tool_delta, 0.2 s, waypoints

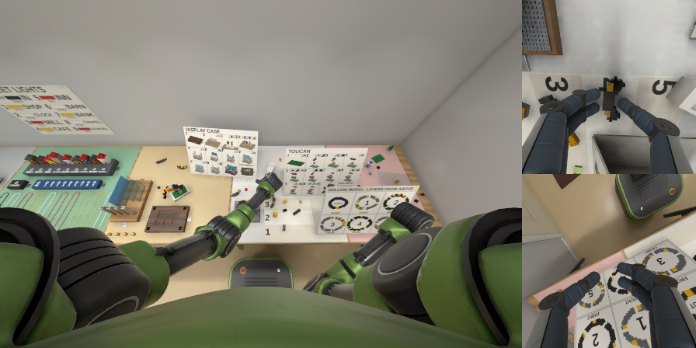R 499 723 122, 0 100 0, -93 0 38, 24, tips 0 -21 146, 12 20 147, -12 20 147. L 55 940 447, -1 100 -2, 6 2 100, 24, tips 0 21 146, 12 -20 146, -12 -20 147. Base. Head 0 59. Camera 960, 0 86 51, 100 0 0

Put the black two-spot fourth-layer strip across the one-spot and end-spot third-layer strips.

R500500500500500500501i500500501m500500500 L500500504500500500499t500500500i500500500m500500500 B500500500
